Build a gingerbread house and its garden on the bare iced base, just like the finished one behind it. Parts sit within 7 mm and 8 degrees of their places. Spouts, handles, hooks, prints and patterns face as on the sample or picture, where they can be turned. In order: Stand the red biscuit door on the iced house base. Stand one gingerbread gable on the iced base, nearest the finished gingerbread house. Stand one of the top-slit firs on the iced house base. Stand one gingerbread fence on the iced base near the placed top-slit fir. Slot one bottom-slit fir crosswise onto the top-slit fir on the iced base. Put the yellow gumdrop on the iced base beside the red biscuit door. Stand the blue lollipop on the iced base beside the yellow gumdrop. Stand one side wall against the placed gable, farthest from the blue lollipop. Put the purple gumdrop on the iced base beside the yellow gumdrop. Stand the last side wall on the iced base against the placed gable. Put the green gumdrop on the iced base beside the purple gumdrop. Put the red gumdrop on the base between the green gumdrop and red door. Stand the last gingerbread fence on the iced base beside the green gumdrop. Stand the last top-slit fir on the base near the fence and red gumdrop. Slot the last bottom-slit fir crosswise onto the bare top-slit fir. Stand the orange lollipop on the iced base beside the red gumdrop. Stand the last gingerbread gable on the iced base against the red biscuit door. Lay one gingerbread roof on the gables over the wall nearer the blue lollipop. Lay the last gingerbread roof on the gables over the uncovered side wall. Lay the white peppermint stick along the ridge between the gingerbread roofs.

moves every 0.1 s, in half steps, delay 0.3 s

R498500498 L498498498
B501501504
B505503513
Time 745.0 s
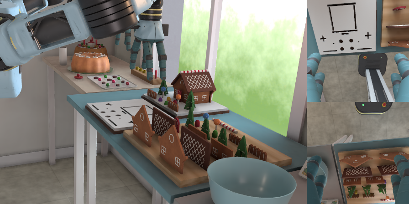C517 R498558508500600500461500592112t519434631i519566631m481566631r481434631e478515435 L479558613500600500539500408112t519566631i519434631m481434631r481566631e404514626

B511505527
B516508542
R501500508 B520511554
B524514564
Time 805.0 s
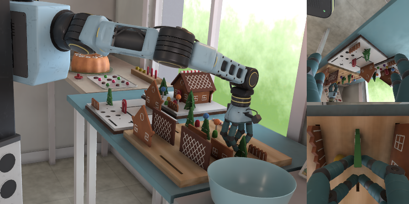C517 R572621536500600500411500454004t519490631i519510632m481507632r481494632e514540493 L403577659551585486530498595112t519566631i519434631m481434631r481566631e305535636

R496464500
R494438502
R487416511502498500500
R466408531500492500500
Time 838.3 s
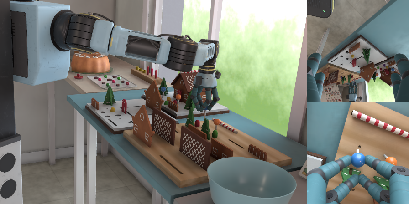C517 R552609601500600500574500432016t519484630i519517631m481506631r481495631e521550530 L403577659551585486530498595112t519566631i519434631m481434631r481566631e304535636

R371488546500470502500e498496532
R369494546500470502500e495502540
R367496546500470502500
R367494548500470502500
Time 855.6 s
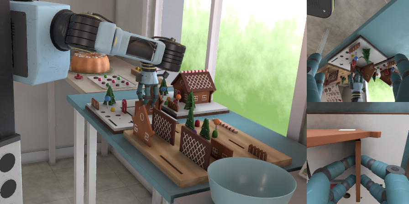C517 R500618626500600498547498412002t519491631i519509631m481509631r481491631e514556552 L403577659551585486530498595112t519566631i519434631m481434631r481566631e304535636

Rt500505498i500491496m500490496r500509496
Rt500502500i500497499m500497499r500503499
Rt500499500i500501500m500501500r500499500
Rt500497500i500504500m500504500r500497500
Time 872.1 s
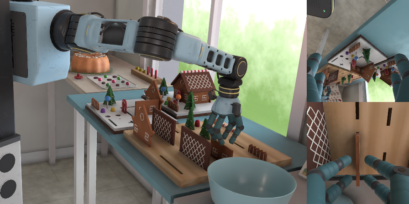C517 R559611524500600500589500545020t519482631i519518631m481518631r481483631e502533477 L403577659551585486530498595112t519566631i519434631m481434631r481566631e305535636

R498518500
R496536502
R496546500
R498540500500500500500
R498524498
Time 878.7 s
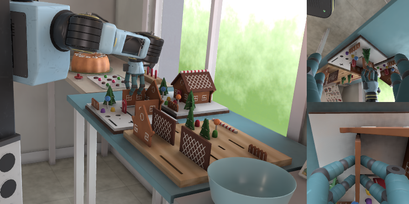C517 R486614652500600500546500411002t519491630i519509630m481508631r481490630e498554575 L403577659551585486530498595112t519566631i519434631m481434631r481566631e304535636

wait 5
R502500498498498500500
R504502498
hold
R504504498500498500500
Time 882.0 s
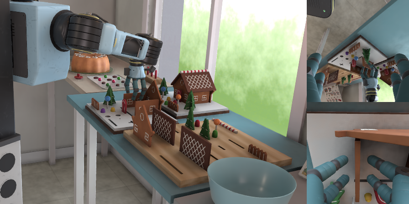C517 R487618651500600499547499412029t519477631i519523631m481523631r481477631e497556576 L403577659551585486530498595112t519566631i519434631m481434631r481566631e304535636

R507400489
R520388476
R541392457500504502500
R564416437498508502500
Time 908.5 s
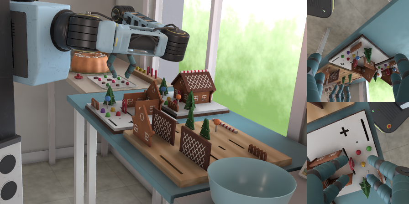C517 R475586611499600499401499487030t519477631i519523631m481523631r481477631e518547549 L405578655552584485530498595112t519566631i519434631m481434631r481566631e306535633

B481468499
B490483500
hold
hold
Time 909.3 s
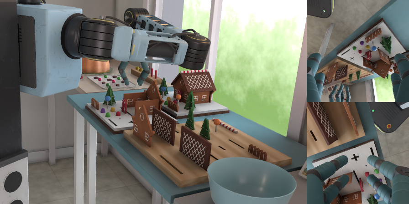C517 R486586589499600500401499487030t519477631i519523631m481523631r481477631e529547526 L417577633551585485531498595112t519566631i519434631m481434631r481566631e319535610

hold
hold
hold
hold
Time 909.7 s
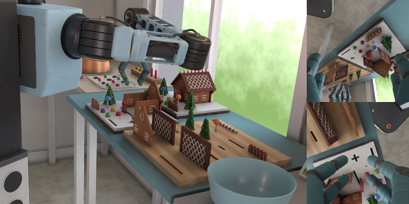C517 R487586587499600500401499488030t519477631i519523631m481523631r481477631e529547526 L417577632551585486531497595112t519566631i519434631m481434631r481566631e318535610

hold
R519492487t500504500i500495500m500495500r500505500 L491500515500500502500
R540488477500498500500 L479504536500502504500
R573494463500496500500t500505500 L462506563501502508500
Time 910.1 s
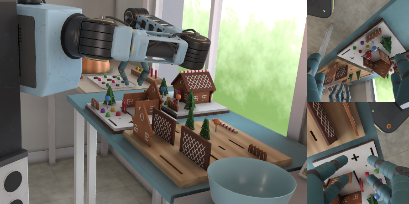C517 R487586588499600500401499488030t519477631i519523631m481523631r481477631e529547526 L417577632551585486531498595112t519566631i519434631m481434631r481566631e318535610

R597506451500492500500t500503499i500495498m500495498r500505498 L452508580503504510500
R612520444500490500500t500499500i500499500m500499500r500501500 L444510590503504512500
R616526439500488500500t500500501 L445510592503504512500
R616528439500488498500t500500501 L452508580503502510500
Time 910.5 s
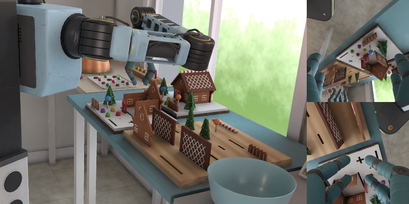C517 R494585584499600500401499486021t519481631i519518631m481519631r481481631e531546521 L413578639549586485532499595112t519566631i519434631m481434631r481566631e319535610

R614528440500488498500 L462506561503502508500
R614528442500488498500 L477502536502500506500
R614528442500488498500
R616528441500488498500
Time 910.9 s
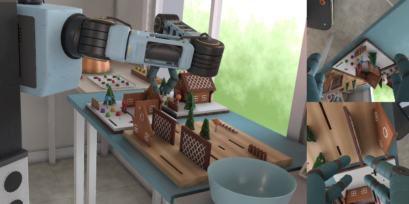C517 R514589574499600501402499479020t519481631i519518631m481518631r481482631e535546503 L404580655544589485534500594112t519566631i519434631m481434631r481566631e321534613

R616528441500488498500
R616528441500488498500
R614528442500488498500
R614528442500488498500 L498500498
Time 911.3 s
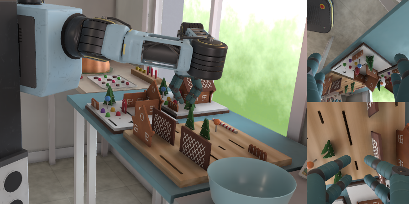C517 R534594565499600501404499472020t519482631i519518631m481518631r481482631e535545489 L402580658542590485534500594112t519566631i519434631m481434631r481566631e323533614

R612528442500488498500
R614528442500490498500
R614528444500490498500
R614528444500488498500
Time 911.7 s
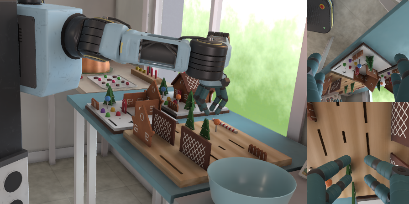C517 R554599555499600500406499465020t519482631i519518631m481518631r481482631e533544482 L402580658542590485534500594112t519566631i519434631m481434631r481566631e322533614

R612532444500488496500
R606544446500490496500
R595556453500492496500
R568564467e507516538
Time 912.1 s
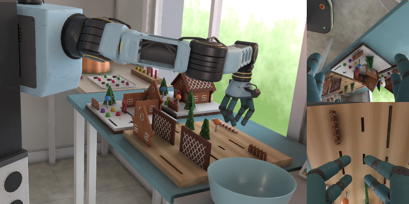C517 R574604545499600500409499459020t519482631i519518631m481518631r481482631e533545480 L402580658542590485534499594112t519566631i519434631m481434631r481566631e322534614

R539562481
R516542493
R502520498500500498500
R498504500
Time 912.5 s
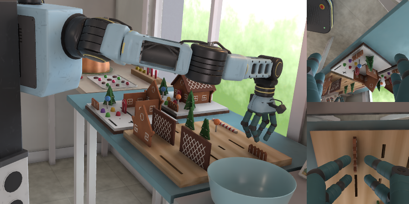C517 R590614537499600500411499455020t519482631i519518631m481518631r481482631e534548485 L402580658542590485534499594112t519566631i519434631m481434631r481566631e322534614

hold
hold
hold
hold
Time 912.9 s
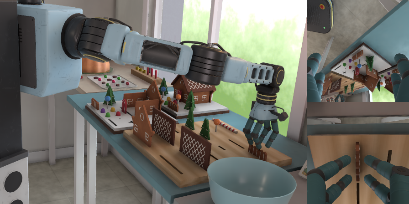C517 R591618537500600500411500455020t519482631i519518631m481518631r481482631e534549487 L402580658542590485534499594112t519566631i519434631m481434631r481566631e322534614

R496498500
R496498500
hold
R498498500
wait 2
R498516500
R496532500
R496542500
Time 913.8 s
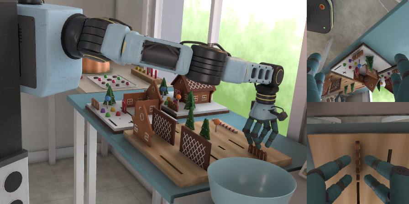C517 R591618537500600500411500455020t519482631i519518631m481518631r481482631e534549487 L402580658542590485534500594112t519566631i519434631m481434631r481566631e322534614

R498536500
R498524500
hold
hold
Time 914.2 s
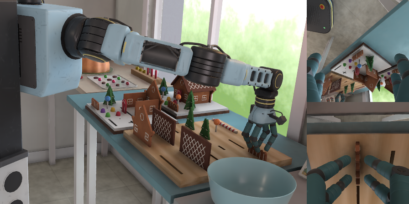C517 R591622538500600500411500455020t519482631i519518631m481518631r481482631e534550488 L402580658542590485534500594112t519566631i519434631m481434631r481566631e322534614

hold
hold
hold
Rt500506500i500495500m500495500r500505500
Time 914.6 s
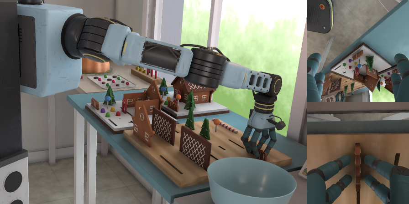C517 R591625538500600500411500455020t519482631i519518631m481518631r481482631e534551489 L402580658542590485534500594112t519566631i519434631m481434631r481566631e322534614

hold
Rt500506500i500495500m500495500r500505500
Rt500506500i500495500m500495500r500505500
Rt500506500i500495500m500495500r500505500
Rt500506500i500495500m500495500r500505500
Rt500501500i500499500m500495500r500505500
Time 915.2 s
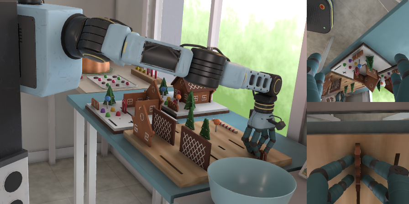C517 R591625538500600500411500455010t519487631i519514631m481514631r481486631e534551489 L402580658542590485534500594112t519566631i519434631m481434631r481566631e322534614

Rt500503499i500498499m500498499r500501499
Rt500506497i500493497m500493497r500506497
Rt500510496i500488495m500489495r500511495
R498496498t500511495i500485493m500486493r500513494
R498482498
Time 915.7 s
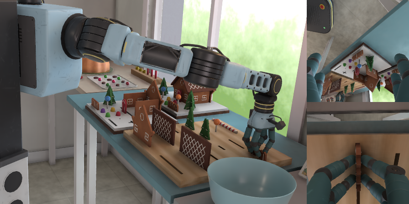C517 R591625538500600500411500455004t519491632i519511632m481511632r481490632e534551489 L402580658542590485534500594112t519566631i519434631m481434631r481566631e322534614

R498462498
R498434498i500486494
R496408500
R484388507
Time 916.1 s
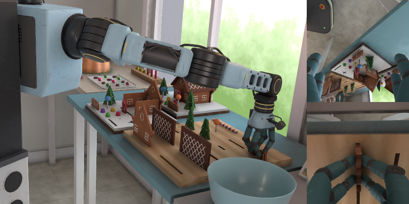C517 R591625538500600500411500455002t519492631i519510631m481510631r481492631e534551489 L402580658542590485534500594112t519566631i519434631m481434631r481566631e322534614

R465382517
R434398531
R407424543
R386456554
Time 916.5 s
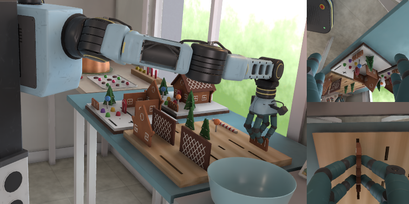C517 R590611538500600500411500455002t519492631i519510631m481510631r481492631e534547486 L402580658542590485534500594112t519566631i519434631m481434631r481566631e322534614

R376480559
R372494561
R370500562
R370500562
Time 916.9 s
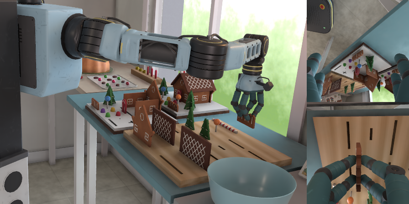C517 R577597544501600500411501455002t519492631i519510631m481510631r481492631e533543481 L402580658542590485534500594112t519566631i519434631m481434631r481566631e322534614

R370500564
R370500564e509506543
R370502562
R370500562500498502500
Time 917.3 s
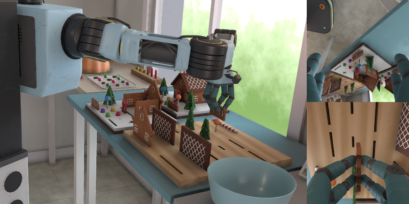C517 R555596555501600500411501455002t519492631i519510631m481510631r481492631e533544481 L402580658542590485534500594112t519566631i519434631m481434631r481566631e322534614

R370500562
R368500562
R368500562
R370500562
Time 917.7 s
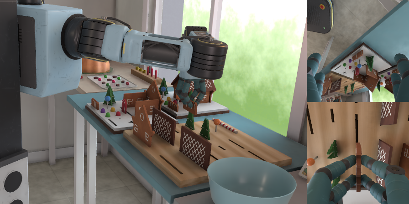C517 R534596566501600500411501455002t519492631i519510631m481510631r481492631e535545489 L402580658542590485534500594112t519566631i519434631m481434631r481566631e322534614

R372500561
R372500561
R372500559
R372500559
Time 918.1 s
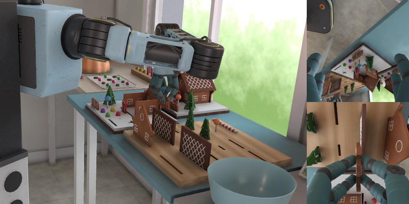C517 R511596577501600499411501454002t519492631i519510631m481510631r481492631e535549505 L402580658542590485534500594112t519566631i519434631m481434631r481566631e322534614

R376506559
R382530555
R395556550
R422590536
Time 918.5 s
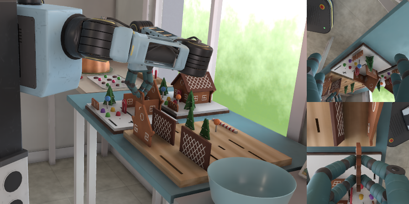C517 R490596588501600499411500454002t519492631i519510631m481510631r481492631e530551524 L402580658542590485534500594112t519566631i519434631m481434631r481566631e322534614

R453608519
R480604505
R496582498
R500550498
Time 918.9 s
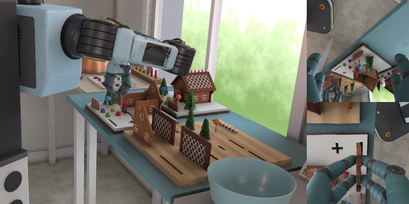C517 R471604597501600499411500454002t519492631i519510631m481510631r481492631e520556539 L401580658542590485534500594112t519566631i519434631m481434631r481566631e322534614

hold
hold
hold
hold
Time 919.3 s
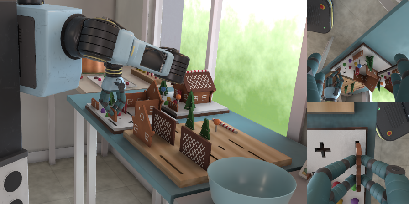C517 R468619598500600499411500454002t519492631i519510631m481510631r481492631e517562539 L402580658542590485534499594112t519566631i519434631m481434631r481566631e322534614

R502498496
hold
R502500498500498502500
R504502498498498504500
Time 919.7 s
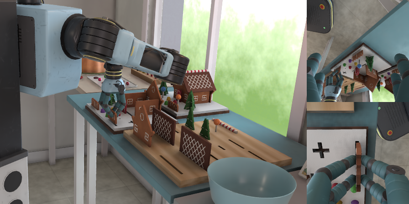C517 R468620598500600500411500454002t519492631i519510631m481510631r481492631e517563539 L401580658542590485534500594112t519566631i519434631m481434631r481566631e322534614

R504506498498498504500
R504508498498498502500
R502512498
R502512498
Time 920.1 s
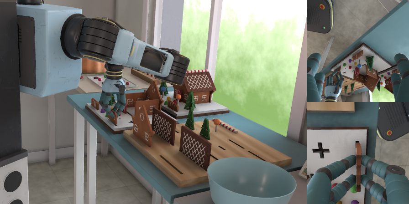C517 R468621598499600499411499454002t519492631i519510631m481510631r481492631e517563539 L401580658542590485534500594112t519566631i519434631m481434631r481566631e322534614

R500512498
R500512498
R500510498
hold
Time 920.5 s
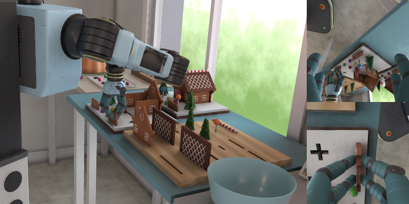C517 R469623598498600498412498453002t519492631i519510631m481510631r481492631e517564539 L401580658542590485534500594112t519566631i519434631m481434631r481566631e322534614

hold
hold
hold
hold
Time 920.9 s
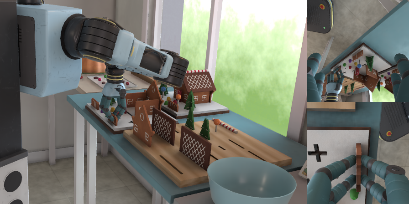C517 R469624598498600498412498453002t519492631i519510631m481510631r481492631e516564539 L401580658542590485534500594112t519566631i519434631m481434631r481566631e322534614

R502500496
R504500494
hold
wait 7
Rt500506498i500491496m500492497r500507497
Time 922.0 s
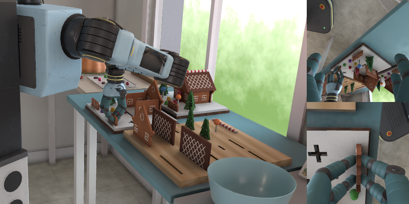C517 R469624598498600499412498453002t519492632i519510631m481510631r481491631e517564538 L401580658542590485534500594112t519566631i519434631m481434631r481566631e322534614

Rt500501500i500498500m500499500r500501500
Rt500498500i500502500m500502500r500498500
Rt500496500i500504500m500504500r500496500
Rt500491499i500508499m500508499r500492499
Rt500490499i500509499m500509499r500491499
Rt500494500i500504500m500505500r500494500
Rt500498500
R500490498
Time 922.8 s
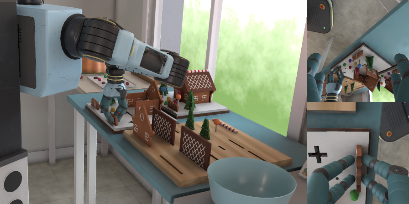C517 R469624598498600499412498453013t519486631i519515631m481515631r481486631e517564538 L401580658542590485534500594112t519566631i519434631m481434631r481566631e322534614

R500466498m500499500
R508436495
R523406490
R549398482
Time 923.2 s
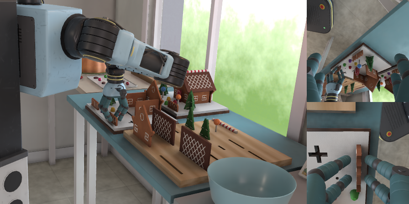C517 R469624598499600498412498453020t519482631i519518631m481519631r481482631e517564538 L401580658542590485534500594112t519566631i519434631m481434631r481566631e322534614

R578412474
R604436466
R621464461
R629480458500502500500
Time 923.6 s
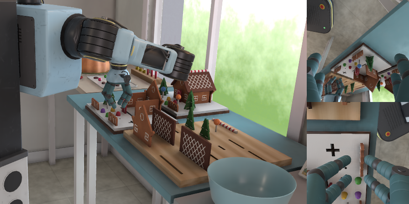C517 R474609597499600499412498453020t519482631i519518631m481518631r481482631e520559537 L401580658542590485534500594112t519566631i519434631m481434631r481566631e322534614

R631492458500502498500
R631492458
R631494458
R631494458
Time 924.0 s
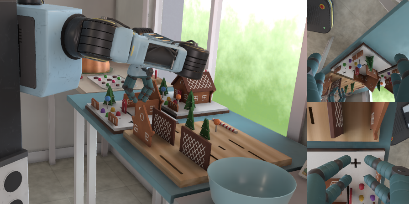C517 R494602591498600499412498453020t519482631i519518631m481518631r481482631e529554525 L402580658542590485534500594112t519566631i519434631m481434631r481566631e322534614

R631494458500502498500
R629494458
R629494458
R629498458
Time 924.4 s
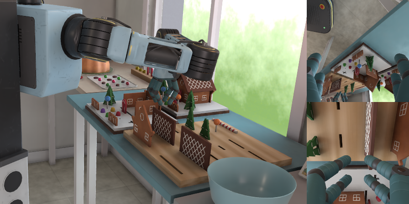C517 R517601584498600499411498454020t519482631i519518631m481518631r481482631e533551511 L401580658542590485534500594112t519566631i519434631m481434631r481566631e322534614

R627508459
R614522464
R580540472
R547544485502502496500
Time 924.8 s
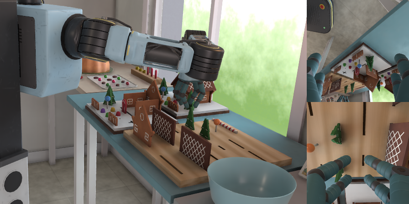C517 R539601577499600499411498454020t519482631i519518631m481518631r481482631e535549502 L402580658542590485534500594112t519566631i519434631m481434631r481566631e322534614

R518534493
hold
hold
R498498498500500500500
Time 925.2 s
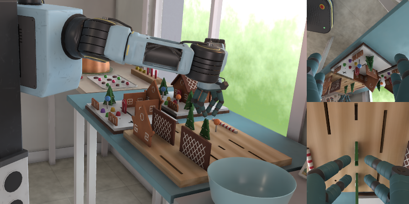C517 R553607573499600500411499455020t519482631i519518631m481518631r481482631e535550499 L402580658542590485534500594112t519566631i519434631m481434631r481566631e322534614

R500498498
hold
hold
hold
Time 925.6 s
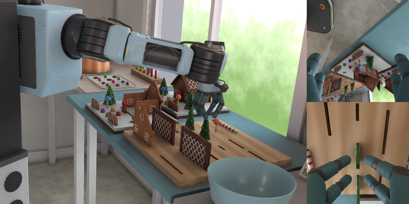C517 R553608573500600500411500455020t519482631i519518631m481518631r481482631e535550498 L402580658542590485534500594112t519566631i519434631m481434631r481566631e322534614

hold
R498500500
R496500500
hold
R498498498
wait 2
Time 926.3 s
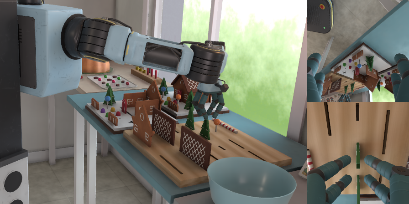C517 R553608573500600500411500455020t519482631i519518631m481518631r481482631e535550499 L402580658542590485534500594112t519566631i519434631m481434631r481566631e322534614

R500522498
R498546498500498500500
R498574498
R498586498
R500576498
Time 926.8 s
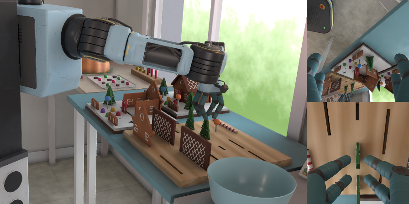C517 R553610573500600500411500455020t519482631i519518631m481518631r481482631e535550499 L402580658542590485534500594112t519566631i519434631m481434631r481566631e322534614

R500556496
R500528496
R498512498
hold
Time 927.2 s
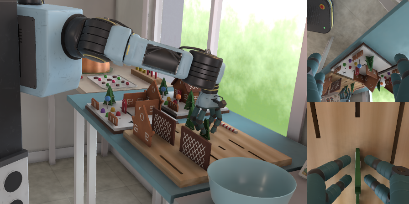C517 R553623573499600499411499454020t519482631i519518631m481518631r481482631e534555500 L402580658542590485534500594112t519566631i519434631m481434631r481566631e322534614

hold
hold
Rt500505500i500495500m500495500r500504500
hold
Rt500505500i500495500r500504500
